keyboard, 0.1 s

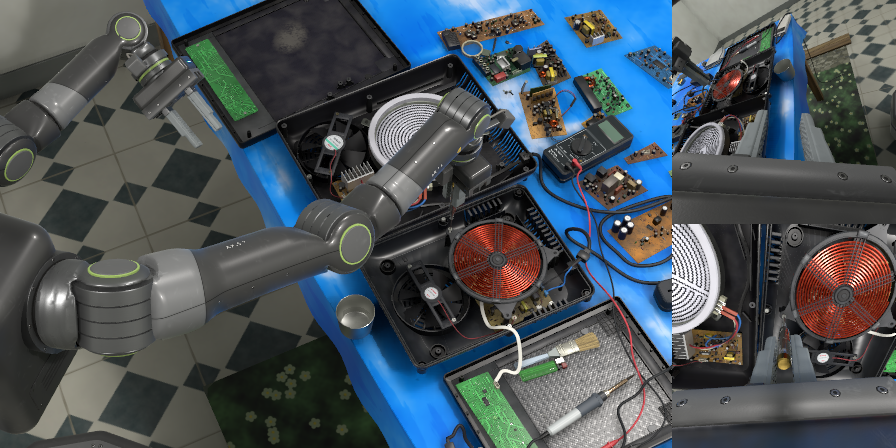R 169 1536 1078, 0 100 -1, 60 -1 -80, 14. L -247 1475 1167, 62 46 -64, -76 54 -36, 35. Camera 1699, -1 83 55, 100 2 0

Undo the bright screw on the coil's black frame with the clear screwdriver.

R> q13 x14
